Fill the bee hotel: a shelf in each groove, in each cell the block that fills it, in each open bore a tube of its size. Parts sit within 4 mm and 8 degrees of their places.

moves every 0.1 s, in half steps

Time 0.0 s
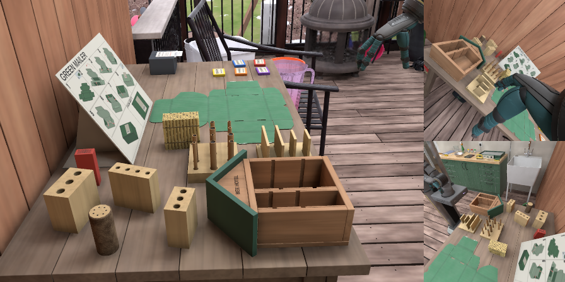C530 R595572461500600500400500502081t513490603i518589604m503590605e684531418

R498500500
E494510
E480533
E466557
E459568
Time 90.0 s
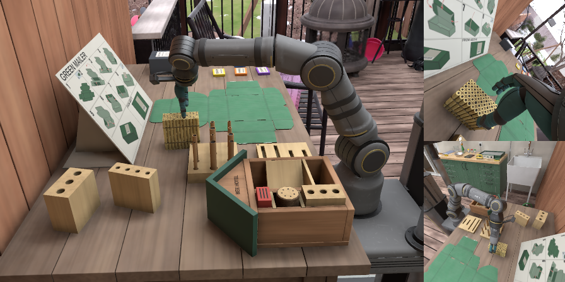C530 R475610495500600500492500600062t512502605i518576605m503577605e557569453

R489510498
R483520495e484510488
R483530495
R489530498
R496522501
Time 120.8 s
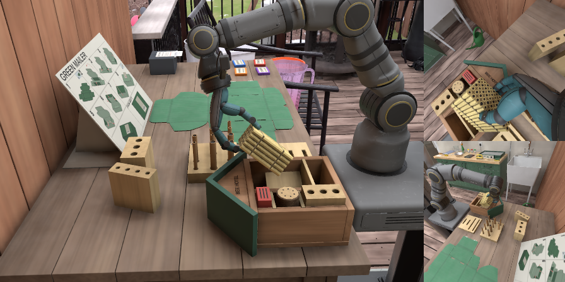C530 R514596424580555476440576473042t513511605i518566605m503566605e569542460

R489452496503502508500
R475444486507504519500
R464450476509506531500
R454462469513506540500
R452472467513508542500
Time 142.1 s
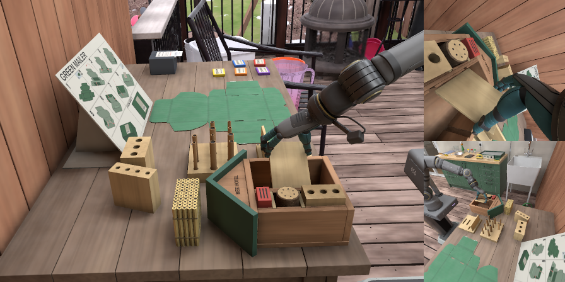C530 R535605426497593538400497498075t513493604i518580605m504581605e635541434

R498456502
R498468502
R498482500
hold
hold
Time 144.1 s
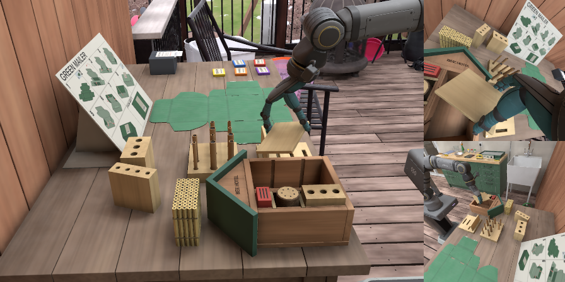C530 R536596433520596481419527551075t513493604i518580605m504581605e627543440

R501494520474536488500
R501494520474536490500
R501496520474538490500
R501496520474538488500
R501496520474538488500
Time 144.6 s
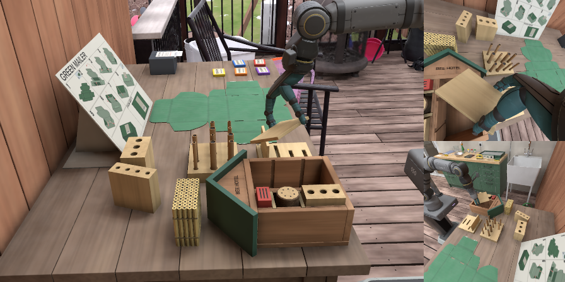C530 R536594437519587454441547565075t513493604i518580605m504581605e624544442

R501496520476538488500
R503498518476538488500
R503498520476538488500
R503498520476538488500
R503496520476538488500
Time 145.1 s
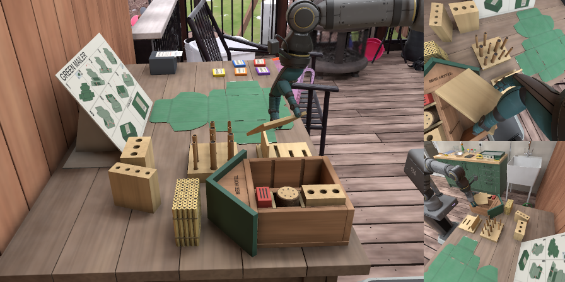C530 R537594440510575435466564569075t513493604i518580605m504581605e622545445

R503496518476538488500
R503498518476536488500e495502507
R503498518476536488500
R505500515475538486500
R505500517475538486500
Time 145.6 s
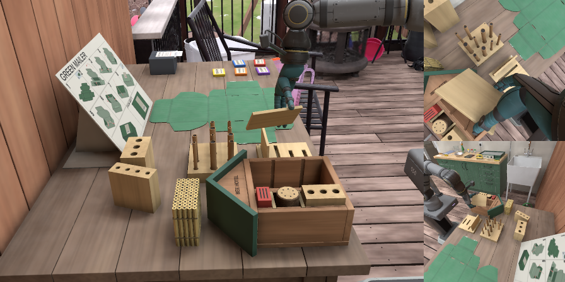C530 R537593443495561421492578562075t513493604i518580605m504581605e621545448

R505500517475538486500
R505498517475538486500
R505498515477538486500t501523503m499491500
R505500515477536486500
R505500515475536486500
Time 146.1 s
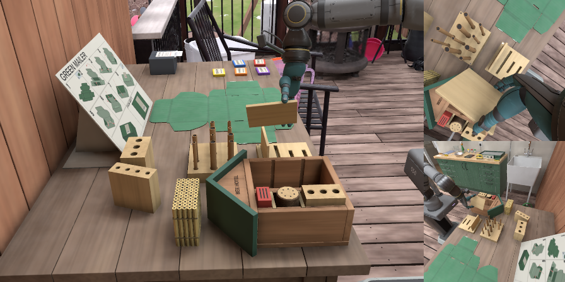C530 R537592446479549415514587547075t513493604i517580605m503581605e621545450

R505500515475536486500
R505498515475536486500
R505500515475536486500
R505500515475538484500
R504500513475536484500t499523503i500483501
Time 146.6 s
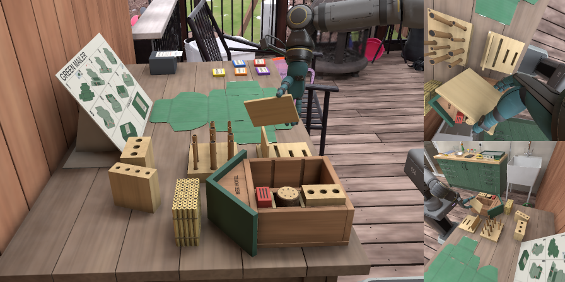C530 R538592449458535416536591520075t513493604i517580605m503581605e623544453

R504500513475536484500
R504502513475536486500
R504502513473536486500
R504502513473534484500
R504502513473534484500
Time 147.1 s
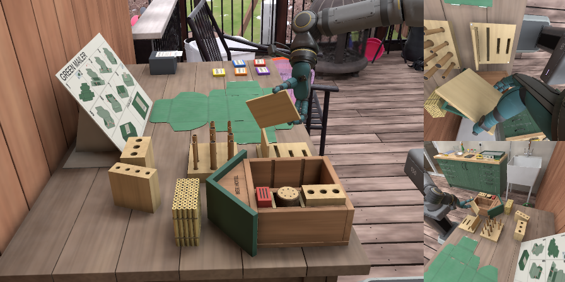C530 R538592452440525424548587491075t513493604i518580606m503581605e625542455

R504502513473534484500
R504502513473536484500
R504504513473534484500
R504504513473534484500
R504504512471534485500
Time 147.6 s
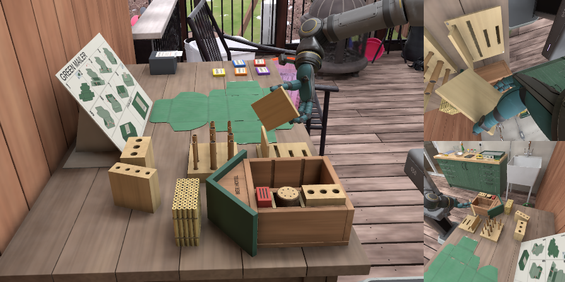C530 R538593455425519437551577463075t513493604i518580606m503581605e627541456

R504504512471534486500
R504504512471534486500
R504506512471532486500
R502506512469532485500
R502508512469532485500
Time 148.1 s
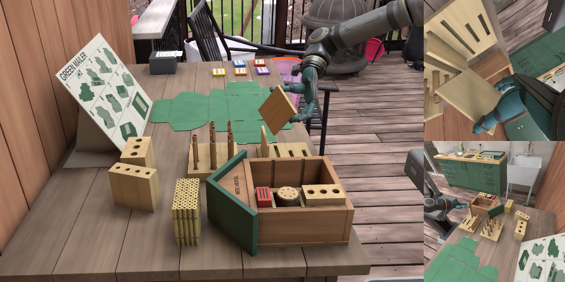C530 R539594458412516456545558432075t513493604i518580606m503581605e630539457

R502508512469532487500
R502510512469532487500
R502510512467532487500
R502512512467532487500
R502514512468532489500
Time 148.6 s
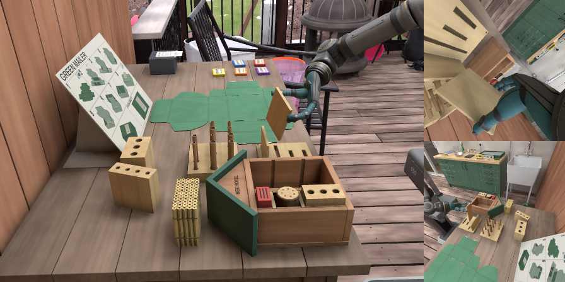C530 R539596461405516475530535411075t513493604i518580606m503581605e632538458

R502516512468530489500
R502520514468530489500t498523503m501491500
R502526514466530491500
R502534514466530491500
R500542512468528493500
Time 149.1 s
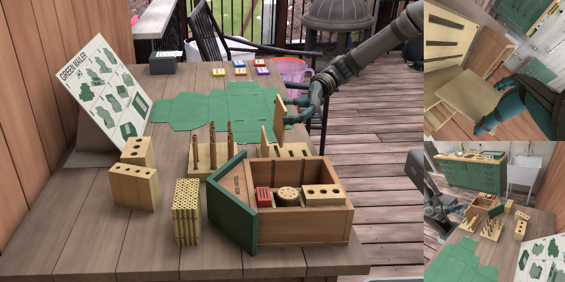C530 R540602465402519493509510401075t511492604i518580606m504581605e632539458

R499548508477522494500t501523503
R499550506483514497500e467518495
R501536504491508497500
R500520502
Rt502523503
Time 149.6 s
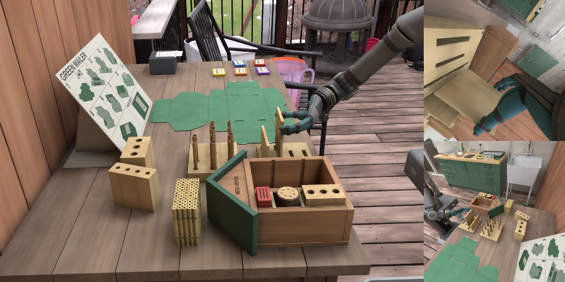C530 R540610466402521499501500400075t511492604i518579606m504580605e627541458

hold
hold
R502504500501500504500
R502508500501500506500
R502510500
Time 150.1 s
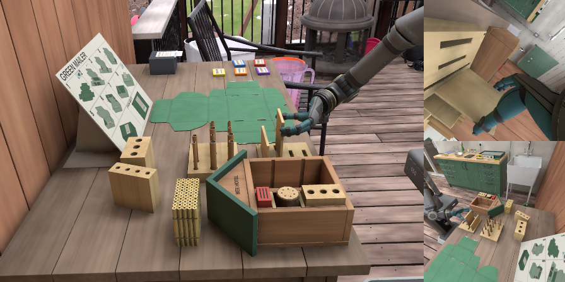C530 R540611466402519500501500400075t512492604i518579606m504580605e626542458

R500510500
R500510500
R500510500t502523503
R500508500
R500508500
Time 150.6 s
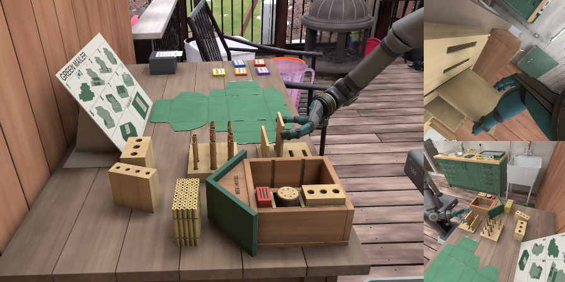C530 R540613466402519499501500400075t513492604i518579606m504580605e625543458

R500506500
R500506502
R499506504496498501500
R499506504494498501500
R499504504
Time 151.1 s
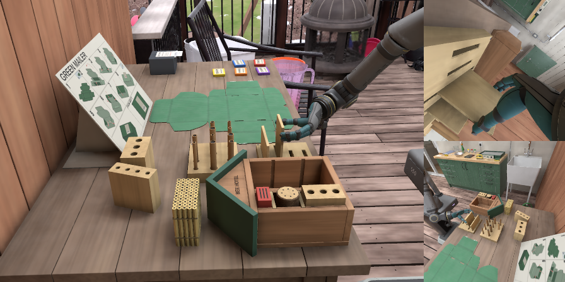C530 R540615466402518498501499400075t514492604i518579606m504580605e623544459

hold
hold
hold
R500510500502502500500
R502518500504504499500t500517503i499488501m500494500
R502518498t500506501i500496500m500498500
